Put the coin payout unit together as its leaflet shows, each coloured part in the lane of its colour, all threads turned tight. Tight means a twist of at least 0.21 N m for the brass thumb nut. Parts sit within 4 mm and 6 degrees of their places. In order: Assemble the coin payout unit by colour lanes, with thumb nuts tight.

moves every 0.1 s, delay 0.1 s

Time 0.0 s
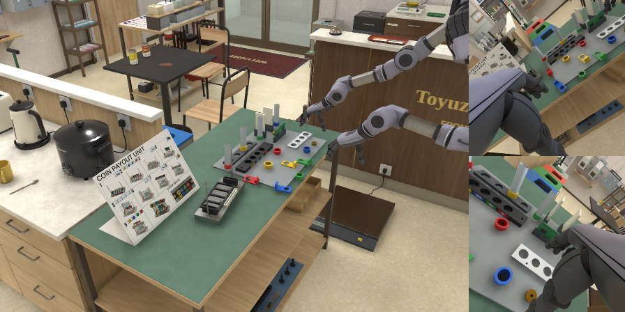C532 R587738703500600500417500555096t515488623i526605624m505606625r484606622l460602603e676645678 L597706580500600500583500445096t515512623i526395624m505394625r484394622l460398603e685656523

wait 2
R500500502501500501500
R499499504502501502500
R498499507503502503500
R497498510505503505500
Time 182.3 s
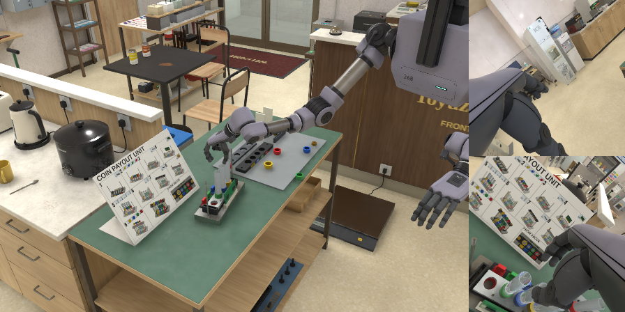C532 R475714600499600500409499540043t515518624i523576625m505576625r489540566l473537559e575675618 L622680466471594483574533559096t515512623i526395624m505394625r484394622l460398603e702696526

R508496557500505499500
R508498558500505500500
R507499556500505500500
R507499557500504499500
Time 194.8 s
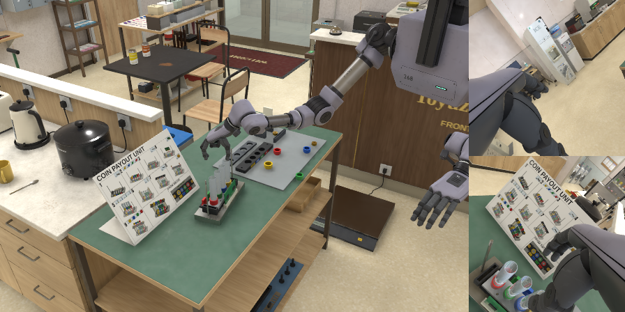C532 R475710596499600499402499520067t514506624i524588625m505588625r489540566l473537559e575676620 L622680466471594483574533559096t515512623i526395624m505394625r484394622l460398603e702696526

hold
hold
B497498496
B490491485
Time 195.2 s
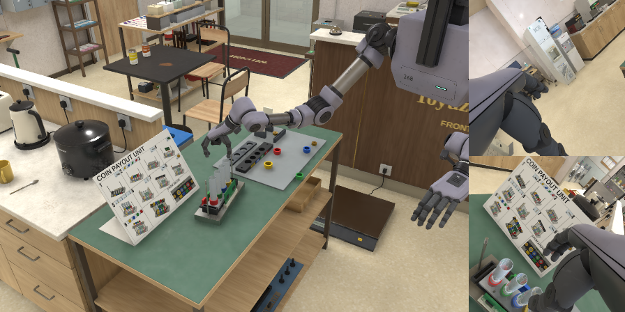C532 R476709597500600499402500520067t514506624i524588625m505588625r489540566l473537559e575676621 L622680466471594483574533559096t515512623i526395624m505394625r484394622l460398603e702696526

B479482469
B468474452
B459468440
B453463430
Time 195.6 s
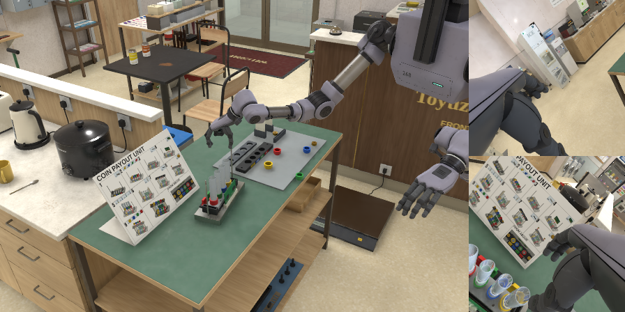C532 R478709621500600499404500528067t515506624i524588625m505588625r489540566l473537559e580676638 L615680479470594485578533553096t515512623i526395624m505394625r484394622l460398603e699696533

B451461427
B451461428
B454464432
B460468441
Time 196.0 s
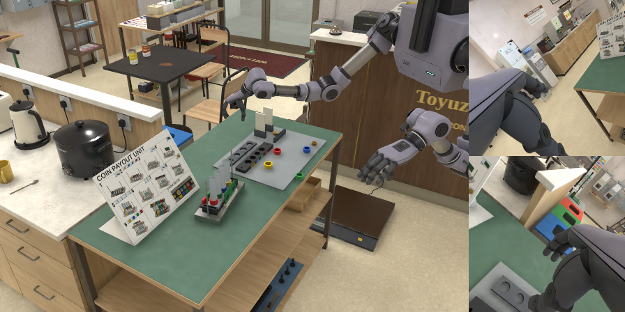C532 R495709684499600499411500546067t515506624i524588625m505588625r489540566l473537559e597676680 L600680517468594491587533536096t515512623i526395624m505394625r484394622l460398603e693696553

B470475454
B481484471
B492494487
hold
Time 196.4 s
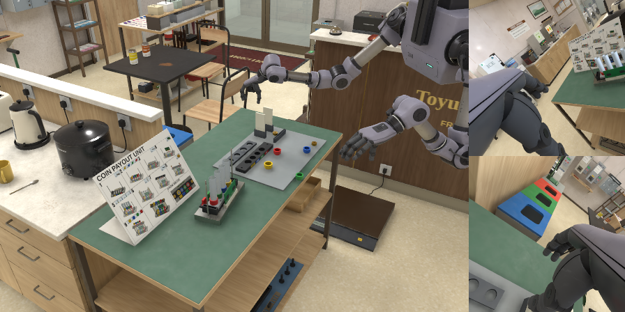C532 R514709725499600499419500558067t515506624i524588625m505588625r489540566l473537559e614676706 L595680546467594496591533524096t515512623i526395624m505394625r484394622l460398603e692696568

hold
hold
hold
hold
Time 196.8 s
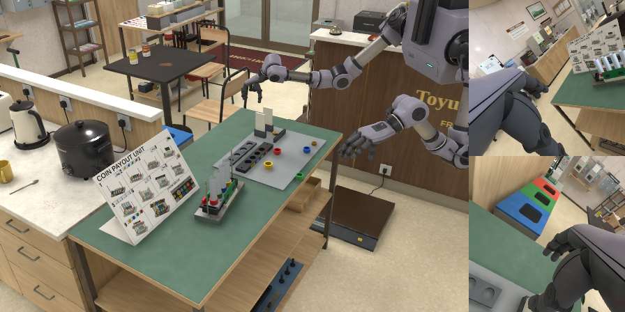C532 R514709725499600499419500559067t515506624i524588625m505588625r489540566l473537559e615676706 L594680545466594496591533523096t515512623i526395624m505394625r484394622l460398603e692696567

hold
R508503507500501500500
R516507516500503500500
R525512524501504499500
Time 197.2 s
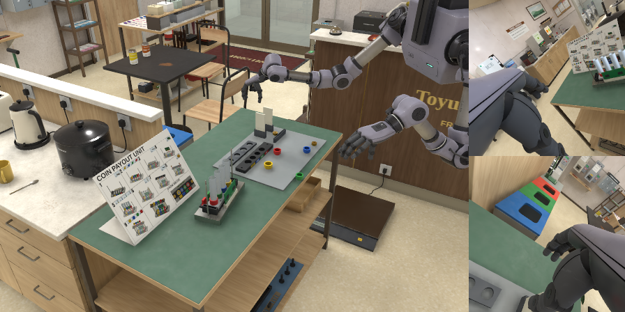C532 R515709726499600499419500559067t515506624i524588625m505588625r489540566l473537559e616677707 L594680545466594496591534523096t515512623i526395624m505394625r484394622l460398603e692696568

R526514526501504499500
R521519520500503499500
R513522512500503500500
R505519505
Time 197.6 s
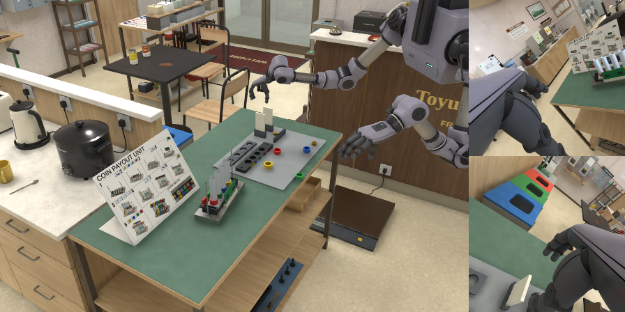C532 R525715735500600500422500563067t515506624i524588625m505588625r489540566l473537559e624681715 L594680546467594496591533523096t515512623i526395624m505394625r484394622l460398603e692696567

R501513501
R500506500
hold
R500501500
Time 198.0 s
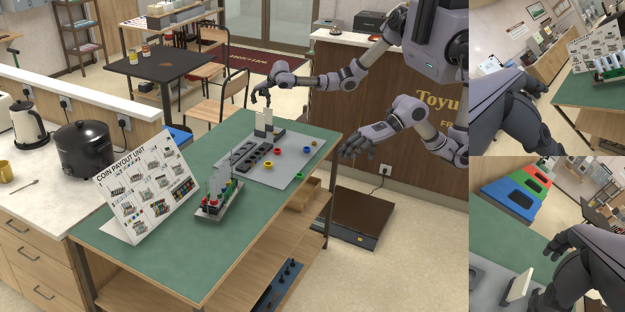C532 R526721736500600500423500564067t515506624i524588625m505588625r489540566l473537559e626683715 L594680545466594496591533523096t515512623i526395624m505394625r484394622l460398603e692696568

hold
R500501500
R500508500500499500500
R500517500
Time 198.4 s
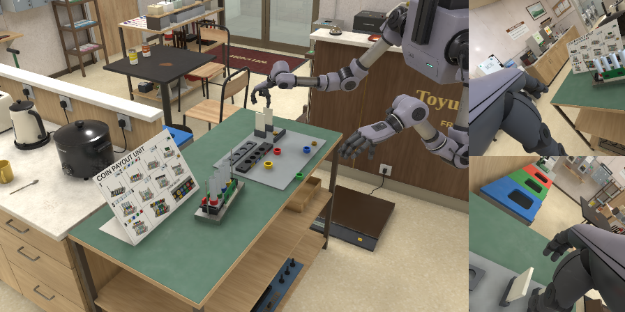C532 R526721736500600500423500564067t515506624i524588625m505588625r489540566l473537559e626683715 L594680545466594496591533523096t515512623i526395624m505394625r484394622l460398603e692696568

R500524500
R500526499
R499524499
R500520500
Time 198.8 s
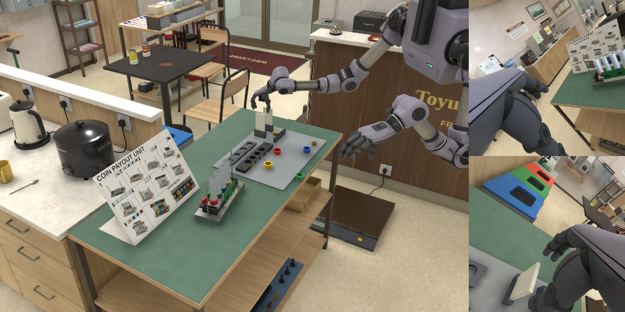C532 R526728736500600500423500564067t515506624i524588625m505588625r489540566l473537559e627683714 L594680545467594496591533523096t515512623i526395624m505394625r484394622l460398603e692696568

R500513501
R500508500
R500504500
hold
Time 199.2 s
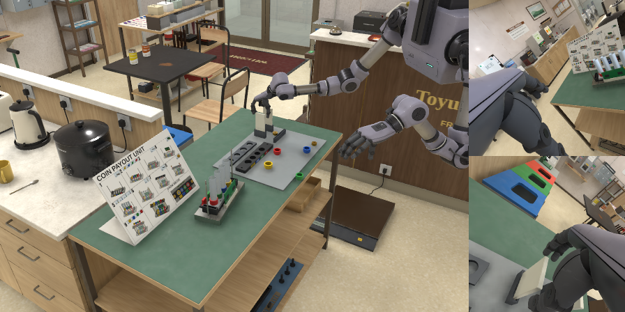C532 R526736736500600500423500564067t515506624i524588625m505588625r489540566l473537559e626683713 L594680546466594496591533523096t515512623i526395624m505394625r484394622l460398603e692696568

hold
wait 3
R499499499
hold
hold
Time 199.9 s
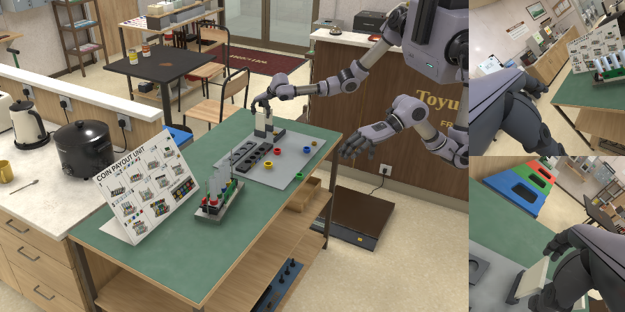C532 R526736736500600500423500564067t515506624i524588625m505588625r489540566l473537559e626683712 L594680545467594496591533523096t515512623i526395624m505394625r484394622l460398603e692696568

R500500499
hold
hold
Rt500505500i500496500m500497500
Rt500509500i499493500m500493500
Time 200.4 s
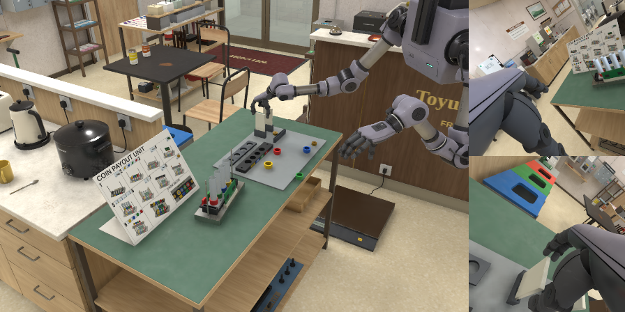C532 R526736736500600500423500564067t515506624i524588625m505588625r489540566l473537559e626683712 L594680545466594496591533523096t515512623i526395624m505394625r484394622l460398603e692696568

Rt500511500i499490500m500490500
Rt500511500i499490500m500489500
Rt501502500i500499500m500499500
Rt501507500i500497500m500500499r500500498l500500499
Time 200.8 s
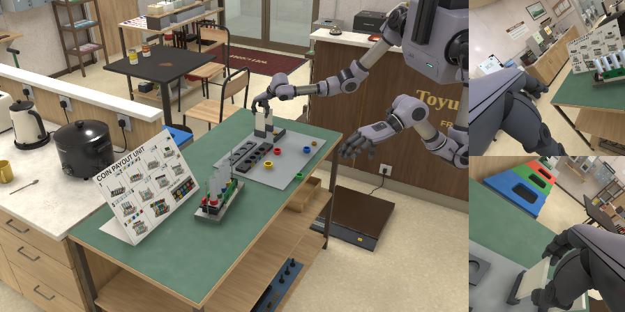C532 R525736736500600500423500564048t514515624i523580626m505576625r489540566l473537559e626683712 L594680545466594496591533523096t515512623i526395624m505394625r484394622l460398603e692696568

Rt502514498i500494499m500498499r500500497l500500497
Rt501516498i499492499m500495499r500500497
R500494500t501516497i499488498m500493499r500500497l500500497
R500483500i499485498r500500497l500500498
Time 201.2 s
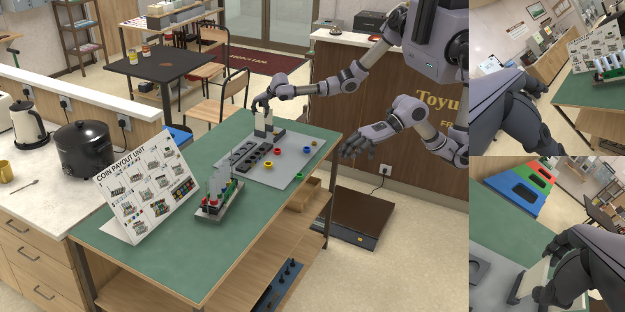C532 R526736736500600500423500564045t514518624i524582625m505574624r489540563l473537557e626683712 L594680545466594496591533523096t515512623i526395624m505394625r484394622l460398603e692696568

R500470501r500500497l500500498
R499460501t502515498m500498500r500500497l500500498
R499453499m500499500r500501497l500501498
R498449497
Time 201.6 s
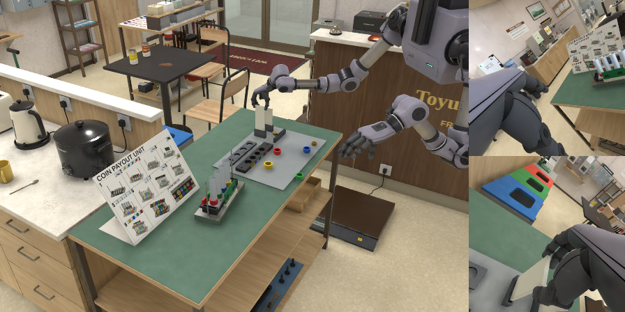C532 R526723736500600500423500564042t514519624i524582625m505570623r489541559l473538554e627683714 L594680545466594496591533523096t515512623i526395624m505394625r484394622l460398603e692696568

R496450493500501499500
R493450488500503500500t503515497r500501498l500501498
R489453481500505500500
R487457475500506500500
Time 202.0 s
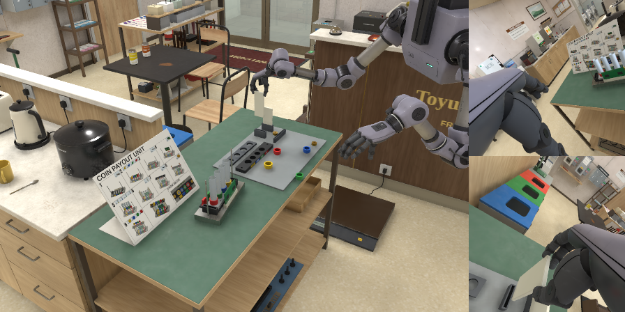C532 R524703732499600500425499566042t514519624i524582625m505569623r488542557l473539552e622680714 L594680546466594496591533523096t515512623i526395624m505394625r484394622l460398603e692696568

R484461470501508500500
R484464468501508500500
R484469469501508500500
R487474474500507500500
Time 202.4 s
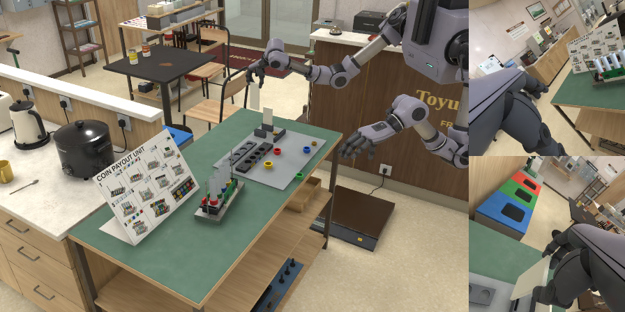C532 R518687720499600501432499573042t514519624i524582625m505569623r488542556l472539551e611673702 L594680545466594496591533523096t515512623i526395624m505394625r484394622l460398603e692696568

R491482482
R496492492500502500500
hold
hold
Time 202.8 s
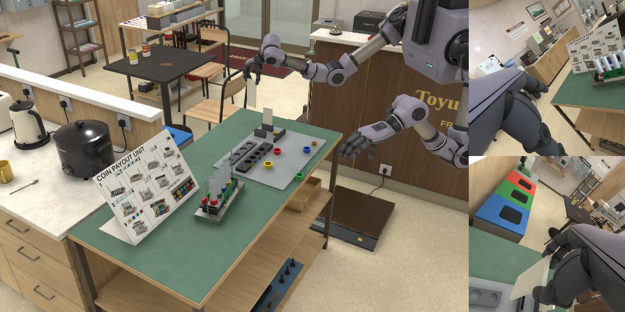C532 R514681714499600501436499577042t514519624i524582625m505569623r488542556l472539551e605667694 L594680545466594496591533523096t515512623i526395624m505394625r484394622l460398603e692696568

hold
B503502503
B511507513
B522514526
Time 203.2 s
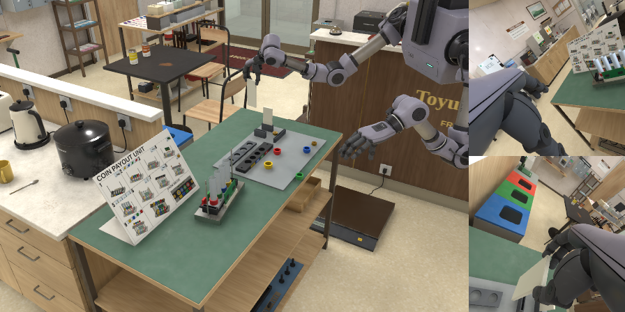C532 R514681713499600501436498577042t514519624i524582625m505569623r488542556l472539551e605667693 L594680545467594496591533524096t515512623i526395624m505394625r484394622l460398603e692696567

B533522541
B542528552
B549533561
B554537566
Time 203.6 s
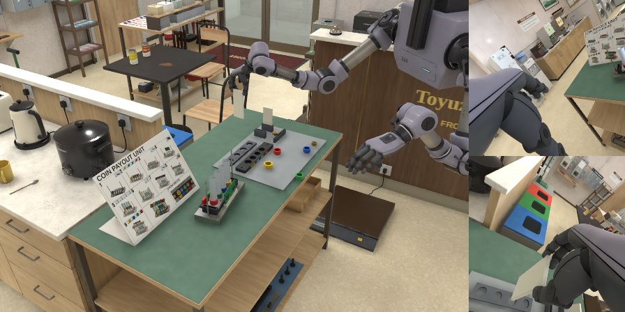C532 R498681685499600501429498570042t514519624i524582625m505569623r488542556l472539551e590667674 L595680525467594493588534533096t515512623i526395624m505394625r484394622l460398603e690696557

B554537566
B553536565
B550534562
B543529554
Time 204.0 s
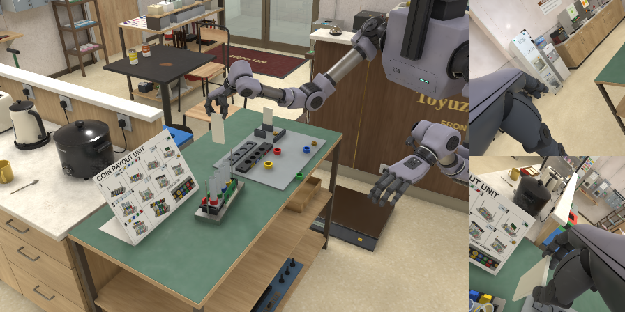C532 R474681620499600501416499554042t514519624i524582625m505569623r488542556l472539551e569667633 L603680484469594486579534551096t515512623i526395624m505394625r484394622l460398603e689696538

B534523543
B525516531
B514509517
hold
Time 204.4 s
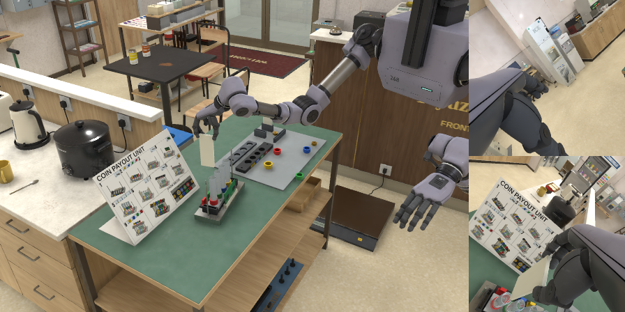C532 R467681583499600501410498544042t514519624i524582625m505569623r488542556l472539551e559667604 L610680463471594483573534559096t515512623i526395624m505394625r484394622l460398603e690696525

hold
Rt504515497r500501500l500501500
hold
hold
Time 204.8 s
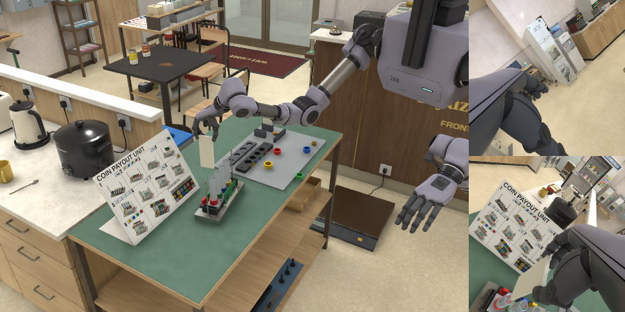C532 R467681583499600501410498543042t515519624i524582625m505569623r488543556l472540551e558667602 L611680463471594483573533559096t515512623i526395624m505394625r484394622l460398603e690696524

hold
R501511493500502501500
R502524486500504501500
R504540483500505501500
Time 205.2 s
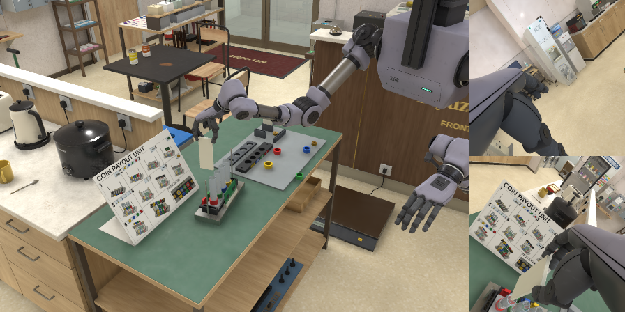C532 R467682582498600500410498544042t516519624i524582625m505569623r488543556l472540551e559667601 L611680463471594482573533560096t515512623i526395624m505394625r484394622l460398603e690696524

R503548485500505501500
R502555489500504501500
R501554493499502501500t501515497
R500549496499501501500
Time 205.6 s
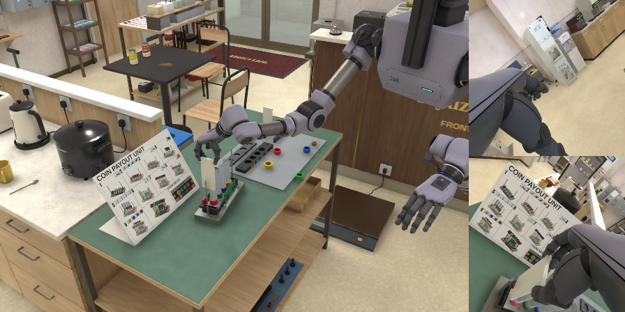C532 R468701576497600501414497550042t516519624i524582625m505569623r488543556l472540551e563670598 L611680463471594482573533560096t515512623i526395624m505394625r484394622l460398603e690696524

R500540499
R499527499
R500517500
R500507500
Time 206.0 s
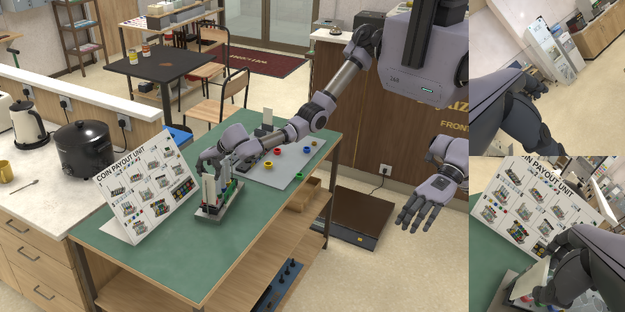C532 R468718575497600500414497551042t514519624i524582625m505569623r488543556l472540551e565672598 L611680463471594482573533560096t515512623i526395624m505394625r484394622l460398603e690696524

hold
hold
hold
hold
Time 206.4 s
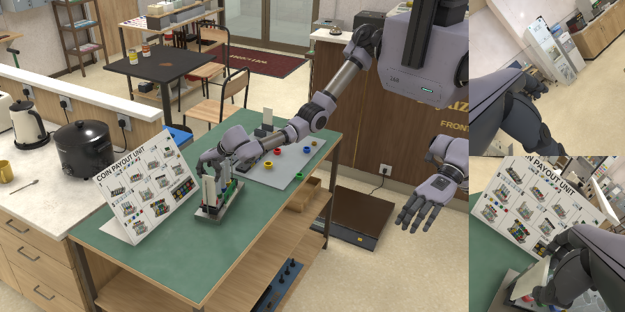C532 R468720574496600500414497551042t514519624i524582625m505569623r488543556l472540551e565672598 L611680463471594482573533560096t515512623i526395624m505394625r484394622l460398603e690696524

R500500501
R500500502
hold
hold
hold
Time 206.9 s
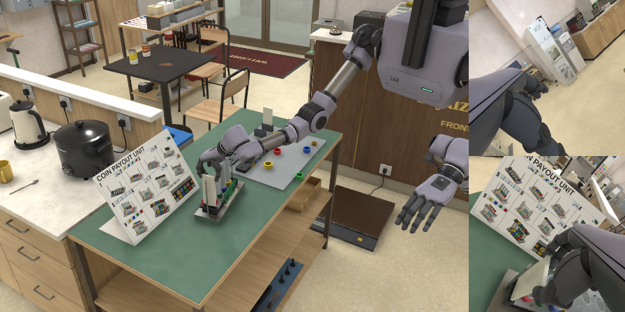C532 R468720575496600500414497551042t514519624i524582625m505569623r488543556l472540551e565672598 L611680463471594482573533560096t515512623i526395624m505394625r484394622l460398603e690696524

R499501500
R499502499501500500500
R499503499
R500504498501500500500
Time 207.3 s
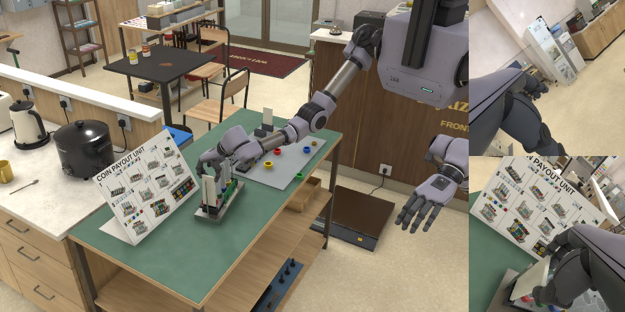C532 R468721575497600501414497551042t514519624i524582625m505569623r488543556l472540551e565672598 L611680463471594482573533560096t515512623i526395624m505394625r484394622l460398603e690696524

R500504499501500500500
R500504499
R499503500
R500503500
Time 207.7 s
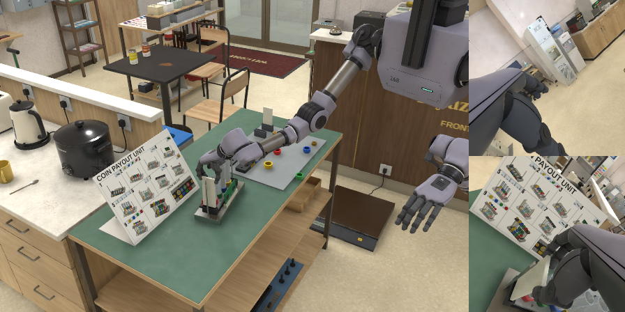C532 R468722575497600502414496551042t514519624i524582625m505569623r488543556l472540551e565671597 L611680463471594482573533560096t515512623i526395624m505394625r484394622l460398603e690696524

R500502500
hold
R500501500
R501501500
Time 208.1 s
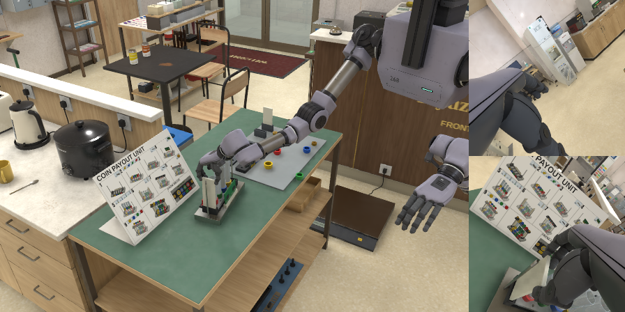C532 R468723575497600502414496551042t514519624i524582625m505569623r488543556l472540551e565671597 L611680463471594482573533560096t515512623i526395624m505394625r484394622l460398603e690696524

R501502500
R500503499
R499503500
R499503500500500499500
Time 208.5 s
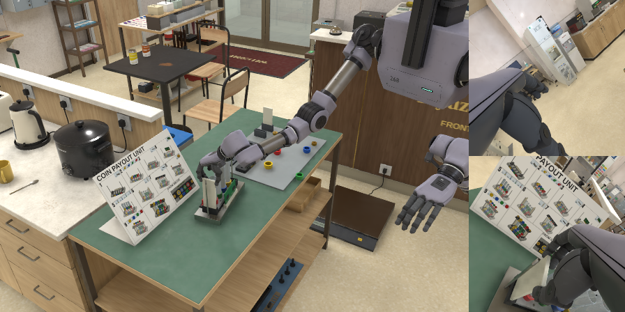C532 R468724574497600502414496551042t514519624i524582625m505569623r488543556l472540551e565671597 L611680463471594482573533560096t515512623i526395624m505394625r484394622l460398603e690696524

R499505501
R498505501500500499500
R498505501499500499500
R498504501499500499500
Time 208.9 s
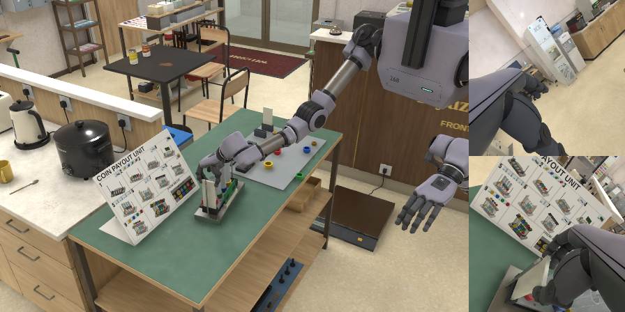C532 R468726575498600502414497551042t514519624i524582625m505569623r488543556l472540551e564670597 L611680463471594482573533560096t515512623i526395624m505394625r484394622l460398603e690696524

R498504500
R499505500
R500505500
R500506500
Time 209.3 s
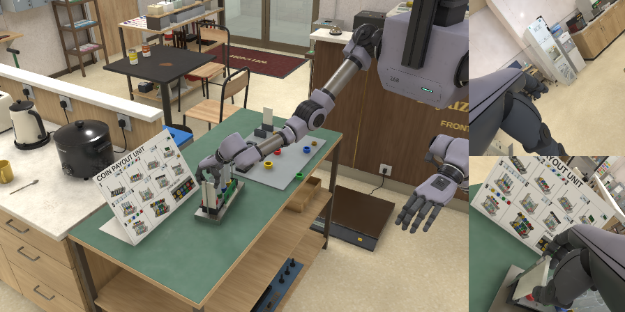C532 R467728575499600501414498551042t514519624i524582625m505569623r488543556l472540551e563669597 L611680463471594482573533560096t515512623i526395624m505394625r484394622l460398603e690696524

R500506500
R500506500
hold
R500502500
